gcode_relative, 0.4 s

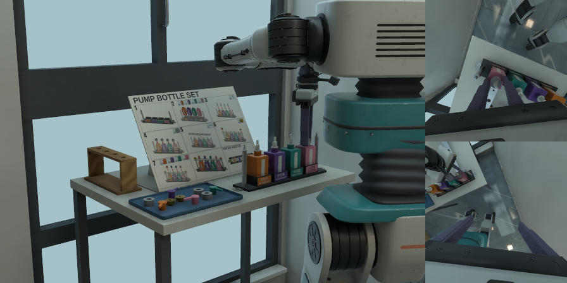R 315 -199 421, 0 0 -100, 0 -100 0, 128. L 478 62 111, 0 1 -100, -89 46 1, 39. Base. Camera -1168 563 465, 97 -12 -21, -12 -99 0

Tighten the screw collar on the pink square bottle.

T2 G91 G1 X1.0 Y0.0 Z-0.2 A0.0 B0.0 C0.9 S0.0
